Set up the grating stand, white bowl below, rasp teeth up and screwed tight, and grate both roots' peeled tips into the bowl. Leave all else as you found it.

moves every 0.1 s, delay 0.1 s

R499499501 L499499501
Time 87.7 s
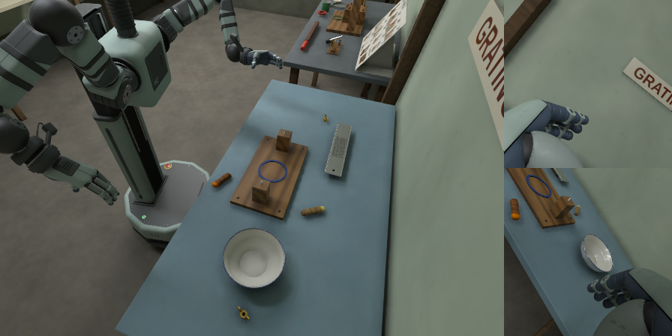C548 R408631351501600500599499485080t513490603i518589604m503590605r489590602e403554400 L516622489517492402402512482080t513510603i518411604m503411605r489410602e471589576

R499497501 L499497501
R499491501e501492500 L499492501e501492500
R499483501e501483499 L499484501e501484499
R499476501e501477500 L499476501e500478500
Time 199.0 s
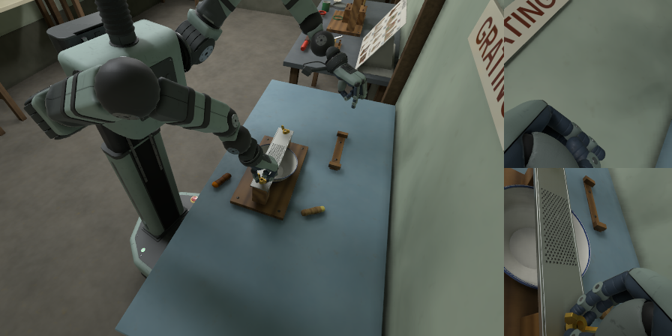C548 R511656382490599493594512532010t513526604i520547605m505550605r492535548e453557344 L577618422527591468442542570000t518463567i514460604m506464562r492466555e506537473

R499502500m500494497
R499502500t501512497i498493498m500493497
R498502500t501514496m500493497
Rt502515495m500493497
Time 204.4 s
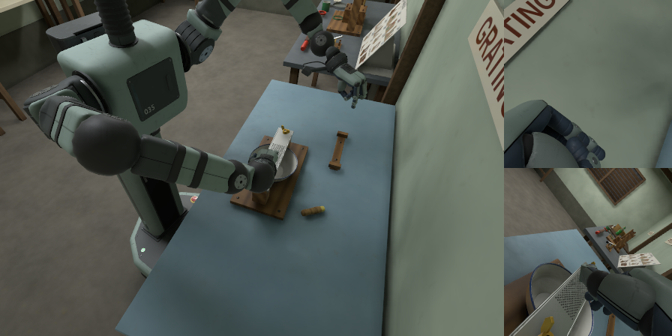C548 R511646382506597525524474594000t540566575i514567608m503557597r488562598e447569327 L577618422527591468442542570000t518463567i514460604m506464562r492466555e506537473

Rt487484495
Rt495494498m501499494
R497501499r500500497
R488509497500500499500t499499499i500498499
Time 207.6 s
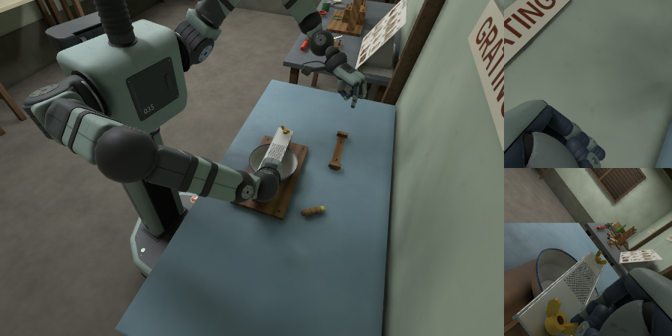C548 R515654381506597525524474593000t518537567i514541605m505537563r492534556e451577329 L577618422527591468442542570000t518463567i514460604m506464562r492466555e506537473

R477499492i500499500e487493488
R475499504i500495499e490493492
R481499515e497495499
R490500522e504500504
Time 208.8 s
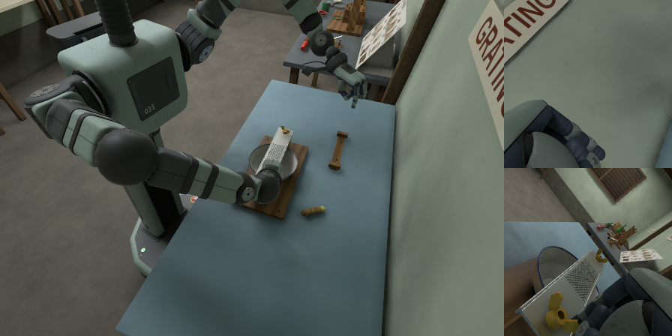C548 R515655380506597525524474593000t518537567i514541605m505537563r492534556e450578328 L577618422527591468442542570000t518463567i514460604m506464562r492466555e506537473

R476499498i500499500
R477499509
R486499519
R497500523i500498499
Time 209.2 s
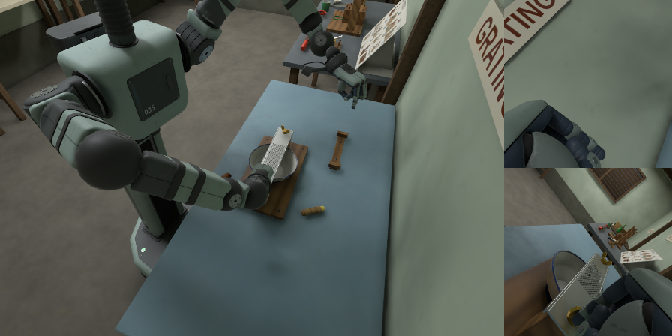C548 R508655378507597525525474593000t518537567i514542605m505537563r492534556e446574325 L577618421527591468442542570000t518463567i514460604m506464562r492466555e506537473

R510500520
R519500512
R522500499
R519500488i499505502
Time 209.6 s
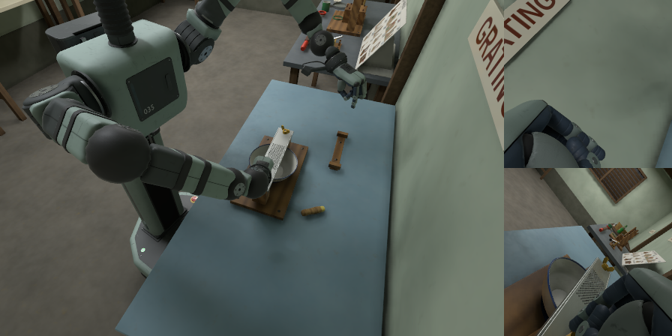C548 R510655385506597525524474593000t518537567i515536603m505537563r492534556e450575329 L577617422527591468442542570000t518463567i514460604m506464562r492466555e506537473

R510500479i499505502
R498500476i499504501
R485499481
R478499490i500498499
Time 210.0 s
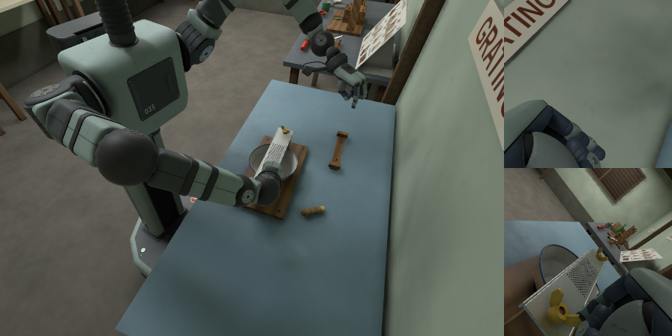C548 R515655379506597525524474593000t518537567i514546606m505537563r492534556e450578328 L577618422527591468442542570000t518463567i514460604m506464562r492466555e506537473

R477499504i501495498
R480499515i501494498
R491499523i501493498e503499504
R502499523i501494499e509505508
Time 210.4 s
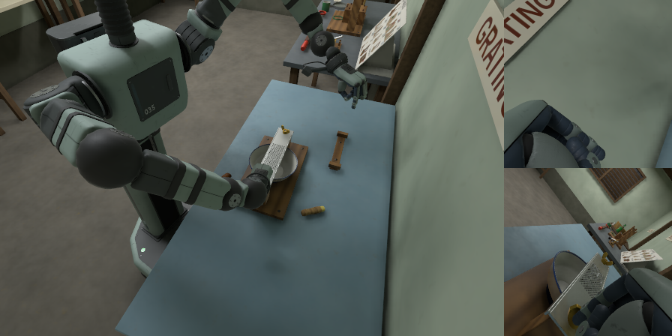C548 R507656378507597525525474593000t518537567i514542604m505537563r492534556e446574325 L577618421527591468442542570000t518463567i514460604m506464562r492466555e506537473

R505499516i500496499e508505507
Ri501496498
Ri500498499
Ri499500500
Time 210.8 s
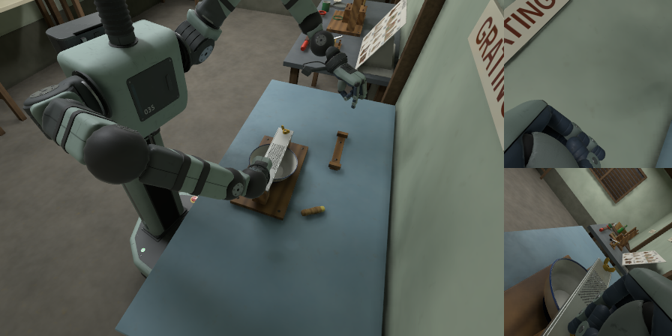C548 R508655385506597525524474593000t518537567i516532601m505537563r492534556e448574327 L577618422527591468442542570000t518463567i514460604m506464562r492466555e506537473

R499500500i500502501
R501500501i500501500
R502500501
R502500501499503500500i499503502
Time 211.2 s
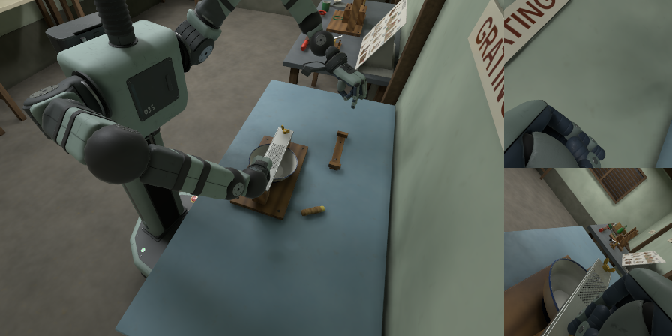C548 R508655385506597525524474593000t518537567i516531600m505537563r492534556e449575328 L577618421527591468442542570000t518463567i514460604m506464562r492466555e506537473

R503500501499506500500i499505503
R503500501500509500500
R502500501500510499500i499506502
R502499501500511499500i498506502
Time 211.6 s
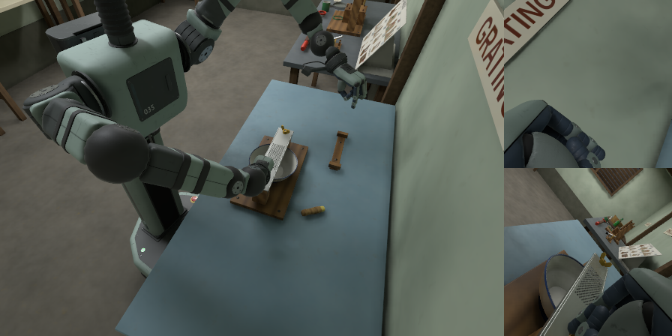C548 R510656385508597524531474592000t517536568i516533602m505537563r492534556e448574327 L577618421527591468442542570000t518463567i514460604m506464562r492466555e506537473

R503499501500511500500i498507502
R504499501500511500500i498508502
R505499501500511499500i498508502
R505499500500511499500i498509503
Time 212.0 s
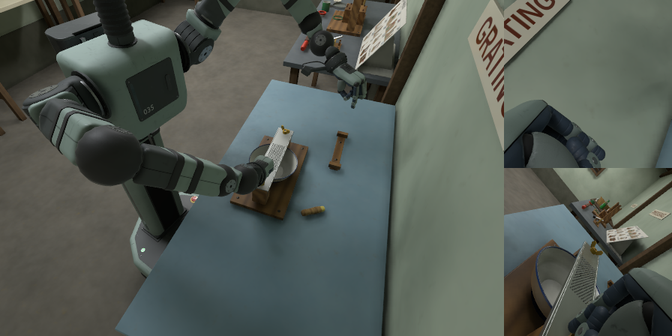C548 R510656385511597523545474586000t517536568i516534602m505537563r492534556e447573326 L577617421527591468442542570000t518463567i514460604m506464562r492466555e506537473

R506499499500511499500i498510503
R500500501500498500500i498511503
Ri497511503
Ri498510503
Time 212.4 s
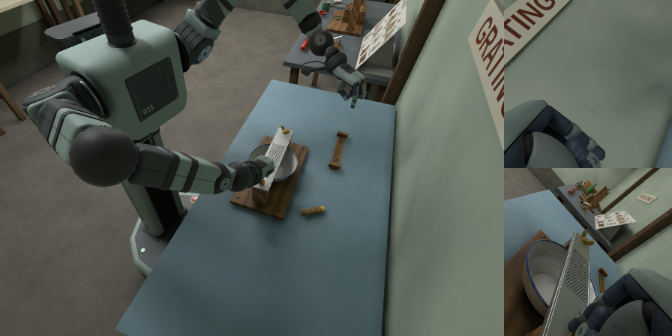C548 R510656385514597522552474581000t517536568i515536603m505537563r492534556e446573325 L576617421527591468442542570000t518463567i514460604m506464562r492466555e506538473

Ri498510502
hold
Ri497511503
R502499499i498509502
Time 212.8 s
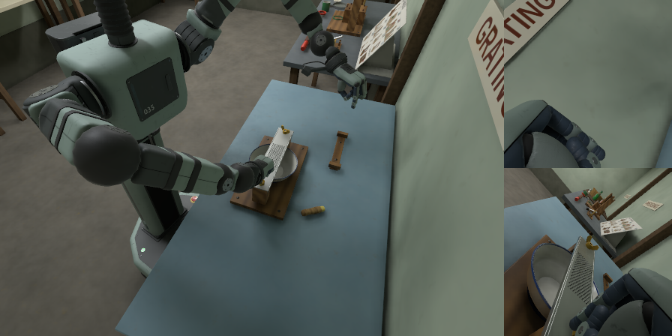C548 R510656386513597522549474583000t518536568i515538604m505537563r492534556e446573325 L577618421527591468442542570000t518463567i514460604m506464562r492466555e506537473

R504499499
R506499498i498509502
R508498497499501498500
R509498497
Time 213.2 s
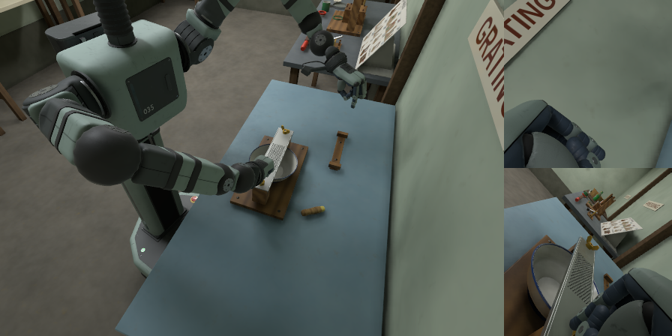C548 R510656386512597523549474583000t518537568i515538604m505537563r492534556e447573326 L577617422527591468442542570000t518463567i514460604m506464562r492466555e506537473

R509498496
R510498496500501499500
R511498495
R512498494
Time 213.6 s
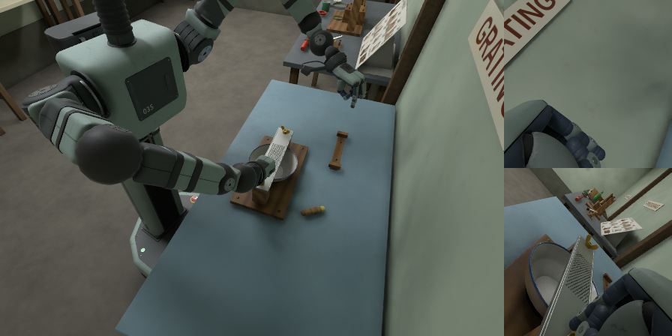C548 R511656386512597523549474583000t518537568i515537603m505537563r492534556e447574326 L576617422527591468442542570000t518463567i514460604m506464562r492466555e506538473

R512498493499506498500i497511503
R512498492499510498500i497512503
R512499491499512498500
R513499490499513498500i497513503
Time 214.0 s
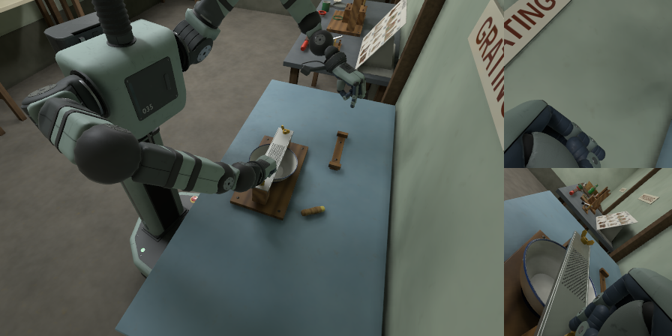C548 R512656386513597522555474580000t518537568i515537603m505537563r492534556e447574326 L576617422528591468442542570000t518463567i514460604m506464562r492466555e506538473

R514498488499514498500
R515498487499514498500i496514504
R515499486499513498500
R515499484498513498500i496515504
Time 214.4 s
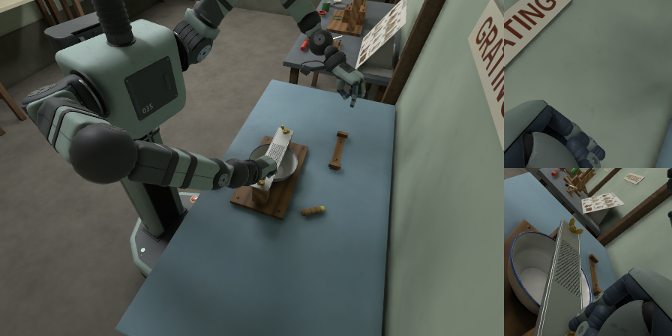C548 R513656386516597520567474570000t518537568i515536603m505537563r492534556e446573325 L576617422528590468442543570000t518463567i514460604m506464562r492466555e506538473

R515499482498514498500i496517504
R516499481498514498500i495518504
R516499479498511497500i495519504
R516499478
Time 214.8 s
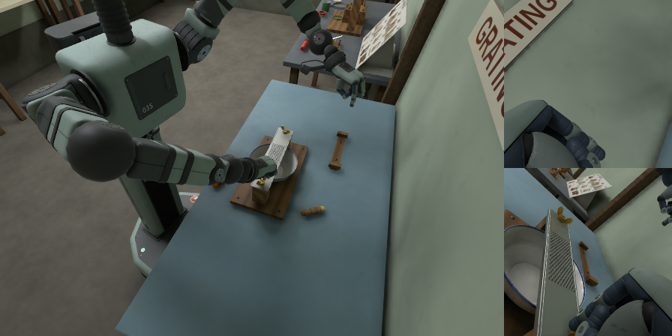C548 R513656385518597517576475560000t518537568i515537603m505537563r492534556e445573325 L576617423528590467442543569000t518463567i514460604m506464562r492466555e506538473

R517499476
R518499475i494519504
R502502496500500500500
R502502497i494520504
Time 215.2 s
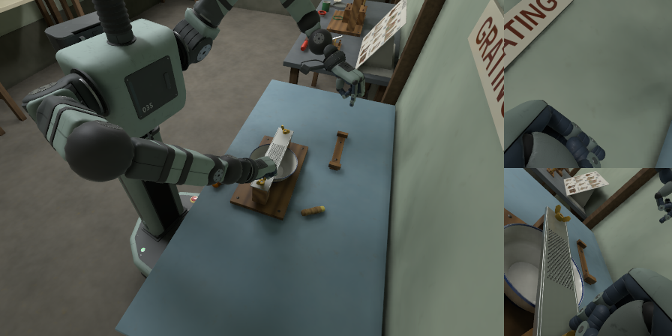C548 R513656385519597518577474559000t518537567i515538604m505537563r492534556e445573325 L576617423528590467442543569000t518463567i514460604m506464562r492466555e506538473

hold
Ri498501500
R496498503500500500500i502487498
Ri502484497
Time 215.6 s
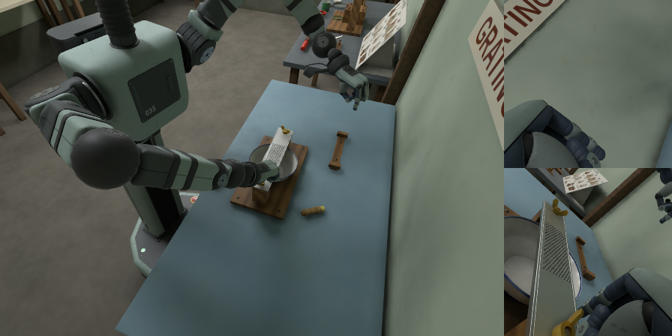C548 R515657383518597518577475559000t518537567i512555608m505537563r492534556e445572324 L578618420527591468442542570000t518463567i514460604m506464562r492466555e506538472

R496498501i502488497
R494500503i501492498
R490500507i501492498
R489497508i501491498
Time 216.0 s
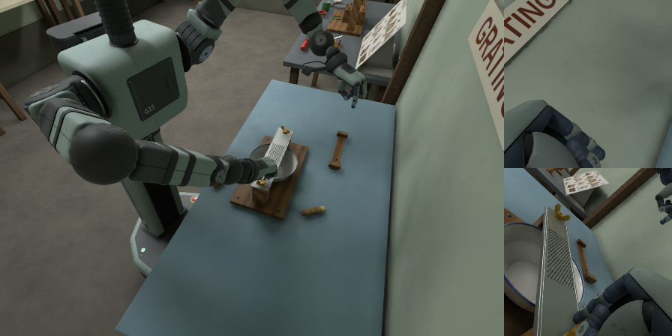C548 R513657385518597518577474559000t518537567i514545606m505537563r492534556e445572325 L577618422527591468442542570000t518463567i514460604m506464562r492466555e506537473

R491490506i501497499
R495474503
R498462501i500502501
R499470500
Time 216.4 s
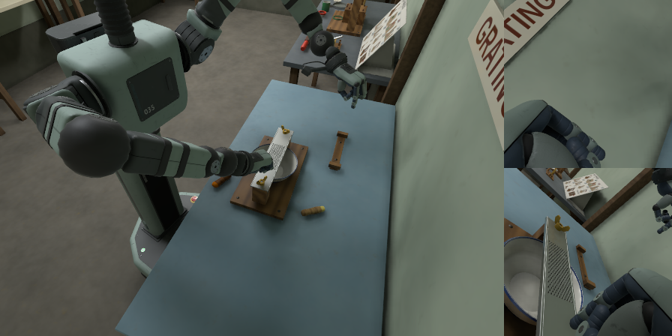C548 R510650387519597518577474559000t518537567i515539604m505537563r492534556e444568325 L577618421527591468442542570000t518463567i514460604m506464562r492466555e506537473

hold
hold
hold
hold
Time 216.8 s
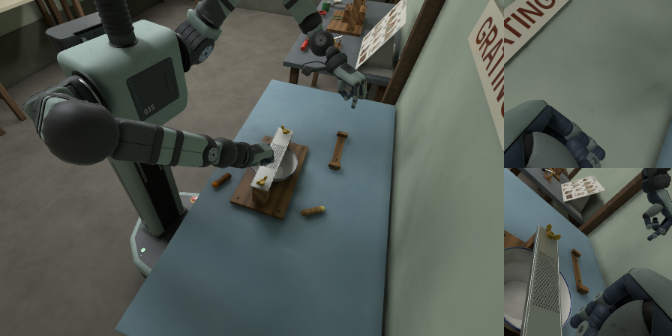C548 R510645387518597518577475559000t518537567i515540605m505537563r492534556e441562326 L577618422527591468442542570000t518463567i514460604m506464562r492466555e506537473

hold
R499499501
hold
R499500500
hold
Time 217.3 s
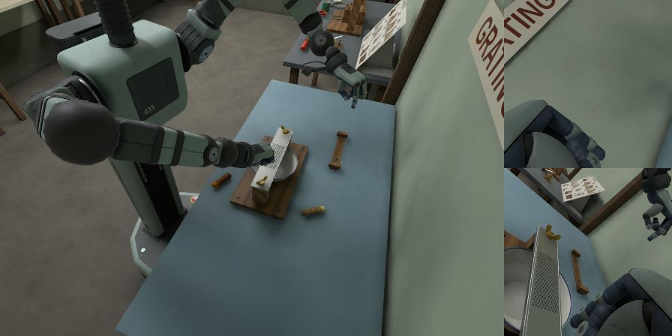C548 R510645388518597518577475559000t518537567i515540605m505537563r492534556e441562326 L577618422527591468442542570000t518463567i514460604m506464562r492466555e506537473

hold
Li500502500
Lt499500507i499495502
Lt498507525i498478504
Lt496527536i498461502
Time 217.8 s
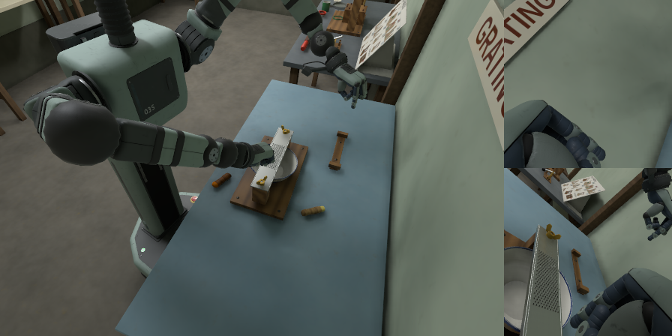C548 R510645388518597518577475559000t518537567i515540605m505537563r492534556e441562326 L577618422527591468442542570000t518463569i514459605m506464562r492466555e506537473

Lt496543529i499459498
Lt497540514i500470496
Lt499526501
Lt499512498
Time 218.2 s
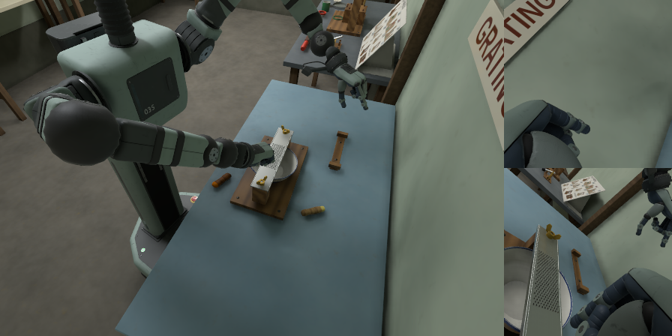C548 R510645388518597518577475559000t518537567i515540605m505537563r492534556e441562326 L577618422527591468442542570046t513499605i512417606m506464562r492466555e506537473

hold
hold
hold
hold
hold
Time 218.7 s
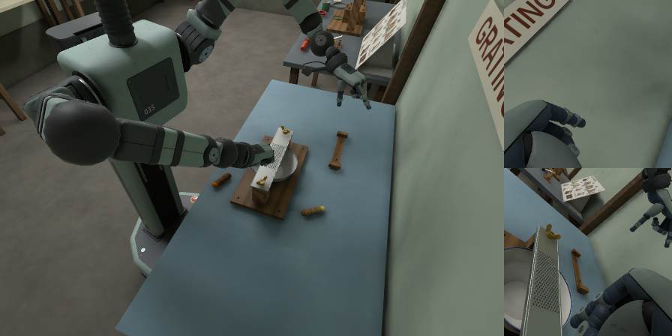C548 R510645388518597518577475559000t518537567i515540605m505537563r492534556e441562326 L577618422527591468442542570061t512511603i512411604m506464562r492466555e506537473

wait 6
R491494476505506497500 L494515484502505505500t500495501i500504501
R483488451509513494500e454511460 L489531468503510511500t500491502i500509502
R479486438511516493500 L487538459504512513500t500489501i500512501
R479487439511516493500 L487537458505513513500t500488501i500512501
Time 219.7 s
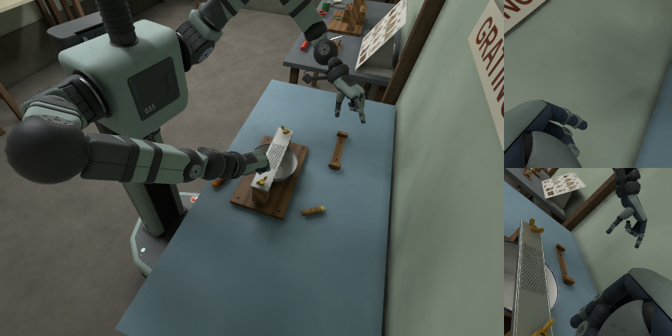C548 R506642375526594523581466547000t518537567i515540605m505537563r492534556e432564318 L574626414515594468445534576052t512505604i513417605m506464562r492466555e510541469

R480486442511516493500 L487538461505513514500t500489500i500512500
R481486444511516493500 L487538463504512514500t500490500i500511500
R481486444511515493500 L488538463503512513500t500490500i500504500
R480486443510515494500 L488538462503512513500t500497500i500504500
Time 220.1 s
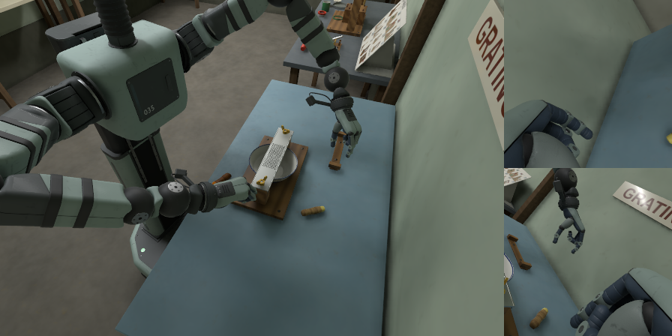C548 R499636350542586530585451521000t518537567i515540605m505537563r492534556e406570306 L568643397491596475455518587032t512492605i513432605m506464562r492466555e519553457

R481487442507516496500e447516497 L488538462504512513500t500498500i500503500
R482486443503516499500e454512502 L487538461504512513500t500498500i500503500
R483486445498515502500e460506505 L488538461504512513500t500497500i500504500
R483486448494515504500 L489536464503511512500t500500499i500501500
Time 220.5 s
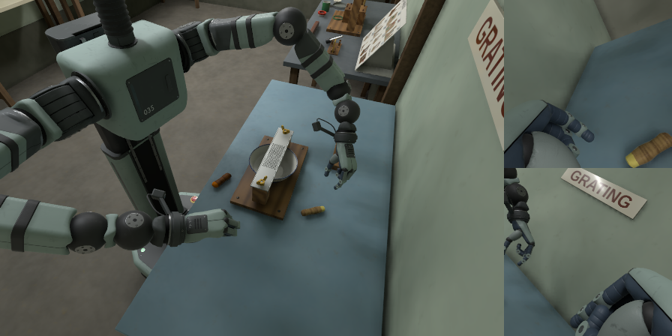C548 R491630326552581526584446497000t518537567i515540605m505537563r492534556e383577305 L562659380468594485469505595026t512488605i513434605m506464562r492466555e526573445

R483485448492515506500 L493524479502507508500t500499500
R483485446492515507500 L497509494i500499500
R483484446492515507500
R483484446491515506500 L499498502
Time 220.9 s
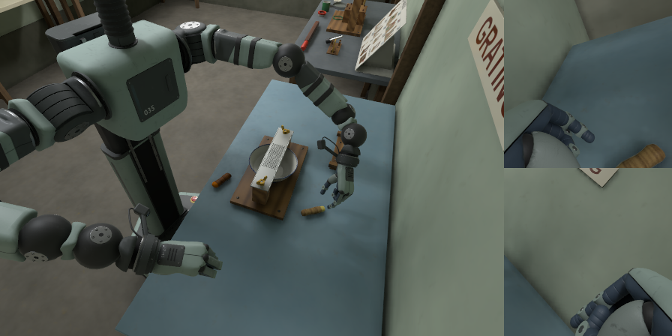C548 R483624302549587507586452484000t518537567i515540605m505537563r492534556e370579308 L560667373458590491477499597025t513487605i513435605m506464562r492466555e527593439

R484485445491516506500
R484486447492515506500
R490490466495510505500
R495495488
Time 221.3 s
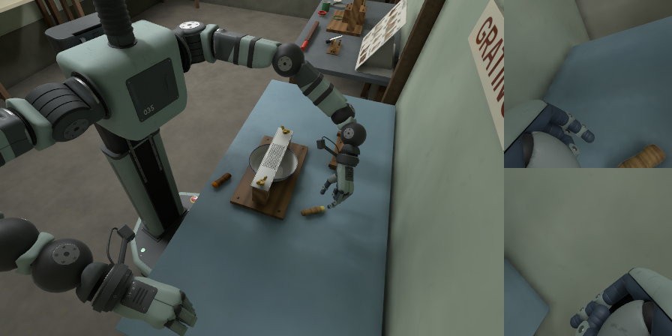C548 R476618279541590487585457470000t518537567i515540605m505537563r492534556e367577309 L560667373459591491477500597025t513487605i513435605m506464562r492466555e527593439

R499498500
hold
hold
hold
R500499503 L499499502
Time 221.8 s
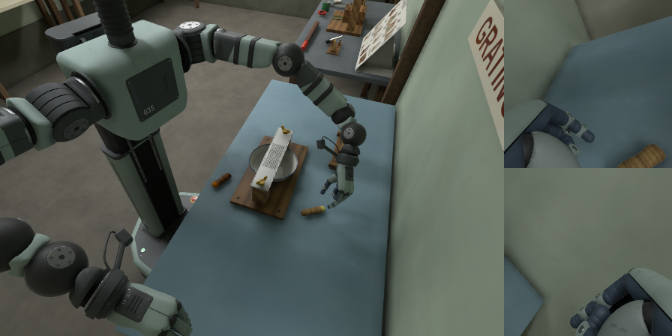C548 R476618278540591486585458469000t518537567i515540605m505537563r492534556e367576310 L560667373459591491477500597025t513487605i513435605m506464562r492466555e527593439

R501499504 L498499503
hold
hold
L499499502
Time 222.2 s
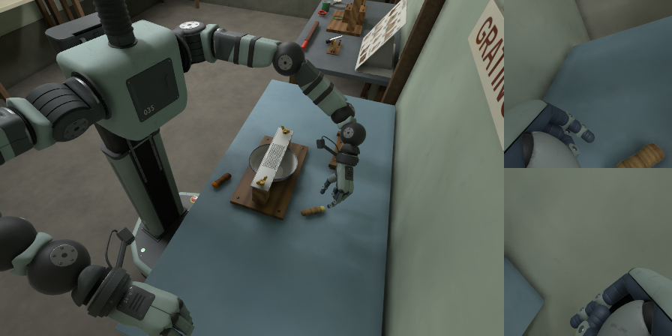C548 R476618278540591486585458469000t518537567i515540605m505537563r492534556e368575310 L560667373459591491477500597025t513487605i513435605m506464562r492466555e527592439

hold
L498504501
L495518501500501500500
L493530500
L494530500
L495523501
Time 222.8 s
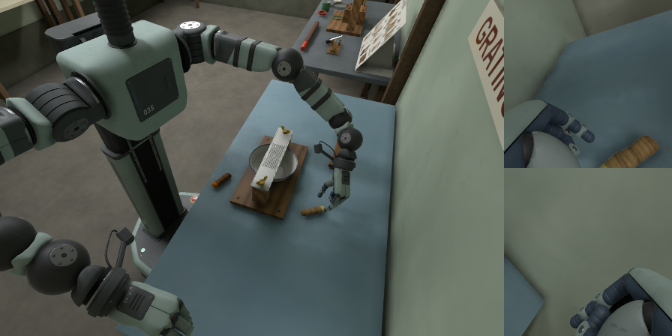C548 R476618278540591486585458469000t518537567i515540605m505537563r492534556e368575310 L558674373459591491478499598025t513487605i513435605m506464562r492466555e526598439

L496511501
hold
hold
hold
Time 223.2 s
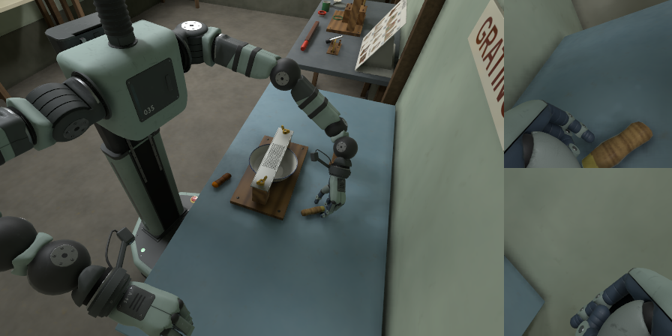C548 R476618278540591486585458469000t518537567i515540605m505537563r492534556e368575310 L557680373459591491478500598025t513487605i513435605m506464562r492466555e526603438

hold
L499501502499501500500
L499502502499502500500
L499503502
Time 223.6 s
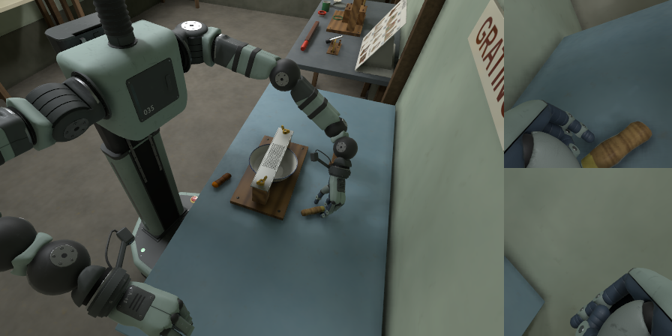C548 R476618278540591486585458469000t518537567i515540605m505537563r492534556e368575310 L557681373459591491479500598025t513487605i513435605m506464562r492466555e525604438

L499503501
L498503501
L498502501
L498499502
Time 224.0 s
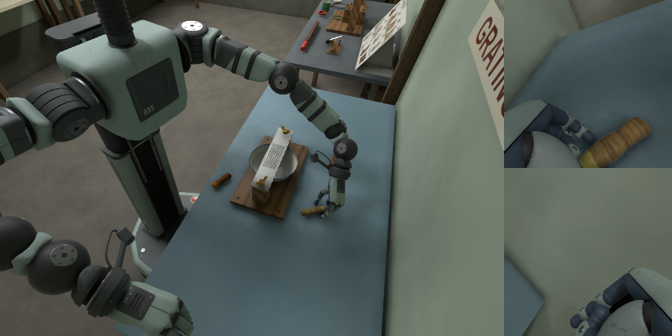C548 R476618278540591486585458469000t518537567i515540605m505537563r492534556e368575310 L557682373459591491480500598025t513487605i513435605m506464562r492466555e525607438

hold
Lt500500499
hold
hold
hold
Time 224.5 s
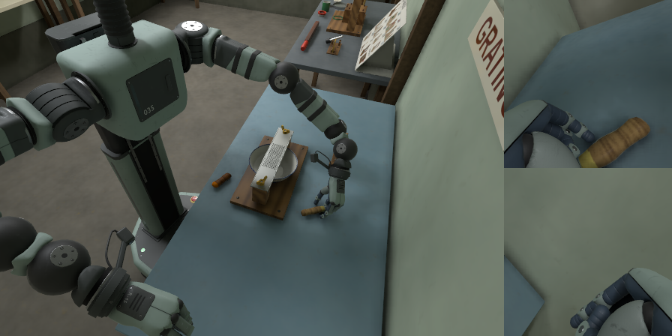C548 R476618278540591486585458469000t518537567i515540605m505537563r492534556e368575310 L557682373459591491480500598025t513487604i513435605m506464562r492466555e525606438

Lt500497501i500504500
Lt500495501i500505500
Li500505500
Lt500495500i500505500
Lt499495500i500505500
Lt499495500i500505500
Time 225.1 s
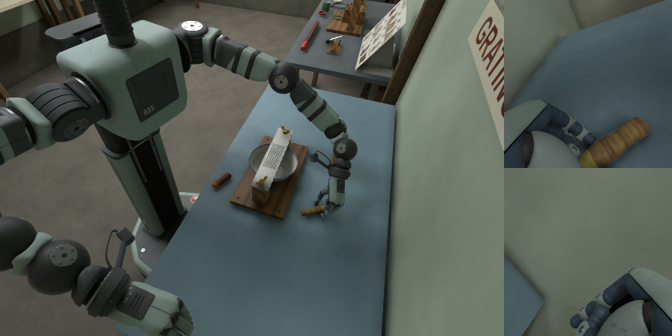C548 R476618278540591486585458469000t518537567i515540605m505537563r492534556e368575310 L557682373459591491480500598017t513482605i513440605m506464562r492466555e525606438

Lt499495500i500506500
Lt499494500i500506500
Lt500494500i501506500
Lt500495499i501504499
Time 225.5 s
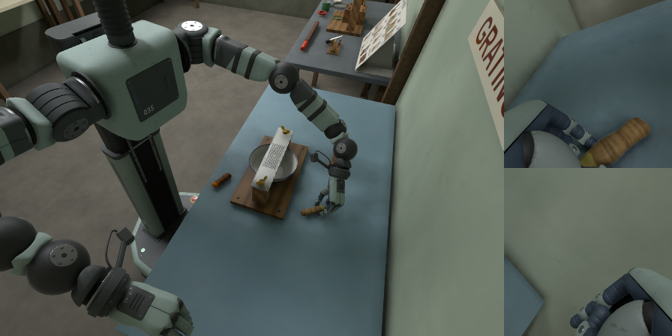C548 R476618278540591486585458469000t518537567i515540605m505537563r492534556e368575310 L557682373459591491480500598011t513478605i513446606m506464562r492466555e525606438

Lt501490497i502509497m500500498r500500498
Lt501485495i502514495m500500497
Lt500489497i501510497r500500497
L499499501t500494498i500506498m500500497
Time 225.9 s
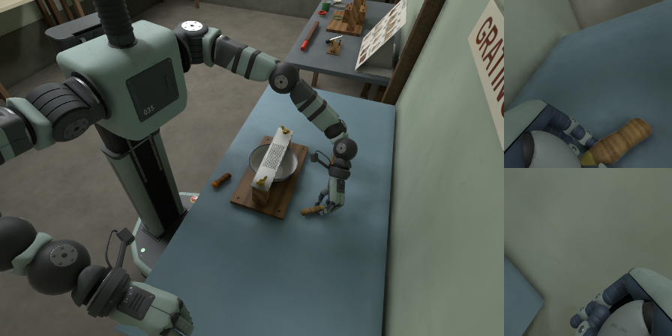C548 R476618278540591486585458469000t518537567i515540605m505537563r492534556e368575310 L557682373459591491480500598009t513477605i513447606m506464560r492466554e525606438

L499496501m500500497r500500498
L499492502r500500498
L499484502m500500497r500500498
L499476502
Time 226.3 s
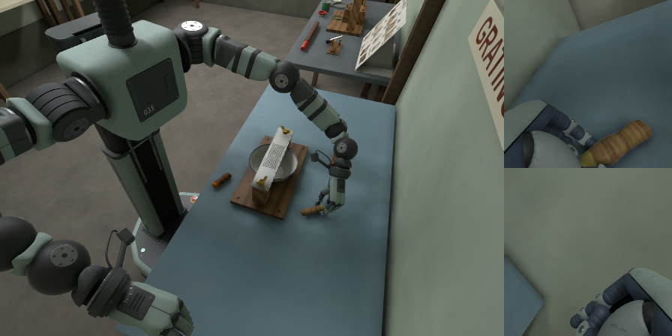C548 R476618278540591486585458469000t518537567i515540605m505537563r492534556e368575310 L557680373459591491480500598009t513477604i513447605m506463557r492466552e525605438

L499470501
L499469502m500499499r500499499
L499476502
L499488501
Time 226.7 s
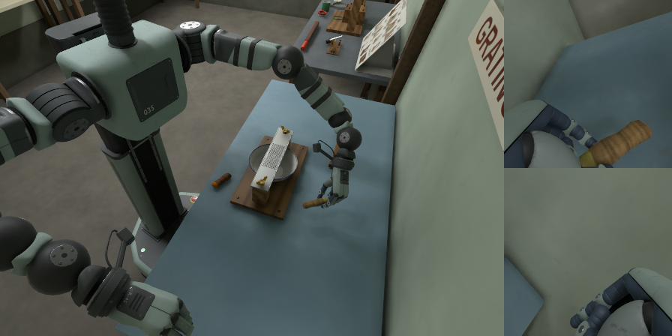C548 R476618278540591486585458469000t518537567i515540605m505537563r492534556e368576310 L557670373459591491480500598009t513477604i513447605m506463555r492466550e527593439

hold
hold
L499499502
hold
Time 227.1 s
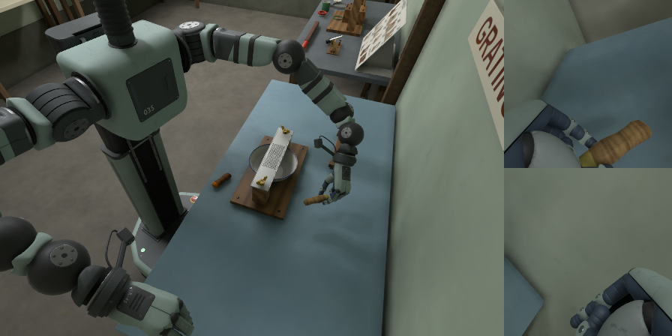C548 R476618278540591486585458469000t518537567i515540605m505537563r492534556e368575310 L557667373459591491480500598010t513477604i513447605m506463554r492465549e527590439

hold
L499480501
L499461501
L499451501t501492498r500499499
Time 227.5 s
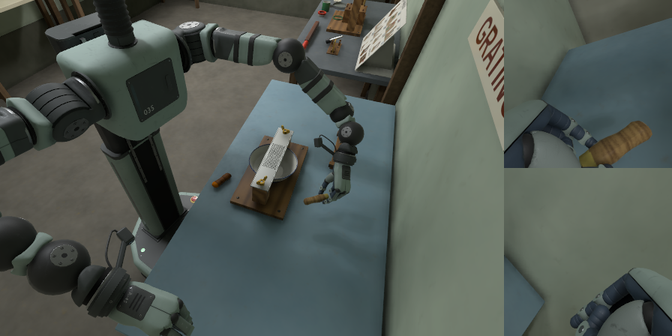C548 R476618278540591486585458469000t518537567i515540605m505537563r492534556e368576310 L557664373458591491480500598010t513477604i513447605m506463554r492465549e527588439

L499454502t501493498
L499471502
L499490502t501494499
hold
